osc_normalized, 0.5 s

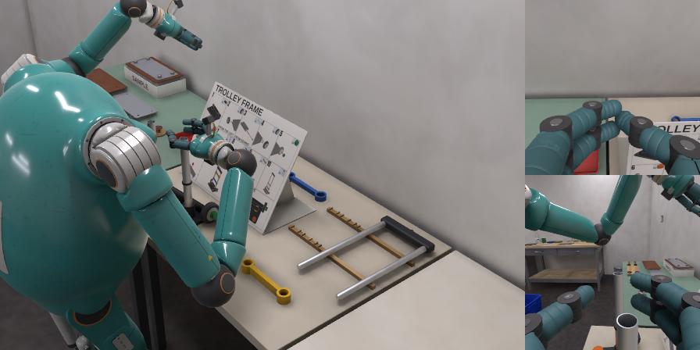R 295 24 1044, -6 100 1, 100 6 2, 35, tips 0 -27 146, 12 25 147, -12 26 147. L 543 298 1139, 77 -9 -63, -11 -99 1, 0, tips 0 11 143, 12 0 145, -12 0 145. Base. Camera -503 -1274 1823, 54 66 -52, 77 -64 -1

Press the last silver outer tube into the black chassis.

[-0.102, 0.028, -0.050, 0.000, 0.000, 0.000, 0.44, 0.000, 0.000, 0.000, 0.000, 0.000, 0.000, 0.000, 0.000, 0.000, 0.000, 0.000, 0.000, 0.000, 0.000, 0.000, 1.00, 0.000, 0.061, 0.025, 0.000, -0.048, 0.020, 0.000, -0.048, 0.020, 0.000, 0.000, 0.000]
